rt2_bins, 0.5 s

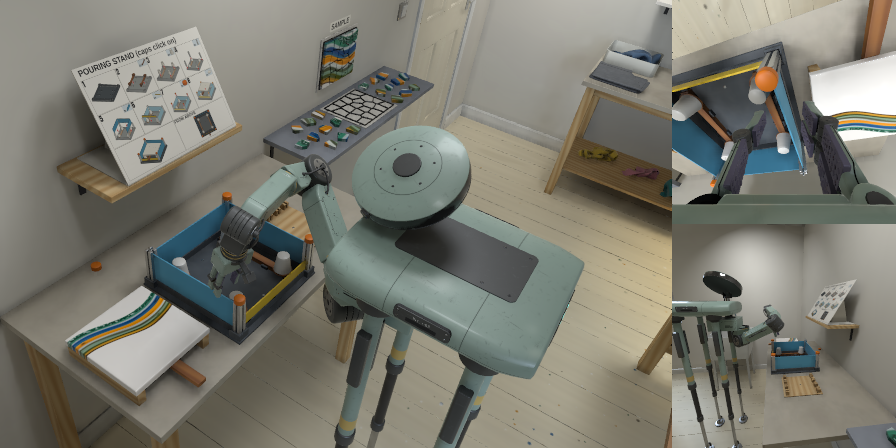R 509 143 1018, 27 -9 -96, 27 96 -2, 46. Base. Camera -204 955 2085, 36 -70 -62, -84 -54 11

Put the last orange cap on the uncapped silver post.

0 219 154 105 125 109 127 158 128 128 128
